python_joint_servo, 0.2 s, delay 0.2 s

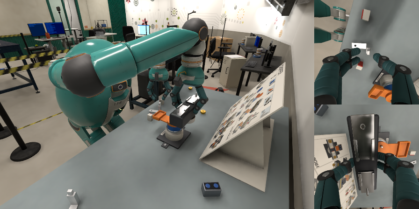R joints 120 58 -68 88 -78 103 69, 541 -144 156, 0 -1 -100, -98 18 0, 41, tips 0 -31 145, 12 27 146, -12 27 146. L joints 121 45 -71 119 -77 91 112, 361 8 89, 0 0 -100, 98 19 0, 28, tips 0 23 145, 12 -21 146, -12 -22 147. Torso joints 391. Base. Camera 651 -602 433, -38 78 -50, 90 43 -2
right.servo_j([2.088, 1.013, -1.183, 1.539, -1.365, 1.796, 1.206])
right.gripper.move(0.041)
right.move_thumb(0.000, -0.031, 0.145)
right.move_index(0.012, 0.027, 0.146)
right.move_middle(-0.012, 0.027, 0.146)
left.servo_j([2.118, 0.785, -1.240, 2.082, -1.337, 1.582, 1.962])
left.gripper.move(0.028)
left.move_thumb(0.000, 0.023, 0.145)
left.move_index(0.012, -0.021, 0.146)
left.move_middle(-0.012, -0.022, 0.147)
torso.move(0.391)
base.move(0.000, 0.000, 0.000)

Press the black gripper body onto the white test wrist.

right.servo_j([2.078, 1.069, -1.154, 1.722, -1.323, 1.780, 1.340])
right.gripper.move(0.026)
right.move_thumb(0.000, 0.009, 0.126)
right.move_index(0.012, -0.006, 0.133)
right.move_middle(-0.012, -0.007, 0.132)
left.servo_j([2.118, 0.785, -1.240, 2.083, -1.337, 1.582, 1.963])
